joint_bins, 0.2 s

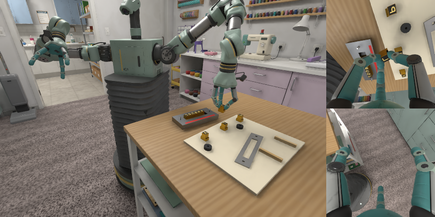R joints 86 63 -45 141 -128 110 -48, 418 -220 1026, 61 31 -73, 10 -95 -31, 142, tips 0 -82 147, 71 41 147, -71 41 147. L joints 6 131 -37 118 -73 60 49, 263 523 878, -2 -3 -100, 40 92 -4, 9, tips 0 26 146, 5 -3 145, -5 -2 145. Torso joints 227. Base. Camera 946 503 1166, -85 -31 -43, -34 94 -1

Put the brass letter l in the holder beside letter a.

128 128 128 128 128 128 128 255 128 128 128 128 128 128 128 128 128 141 136 121 163 117 116 120 29 128 128 128 128 128 128 128 128 128 128 128 128 128
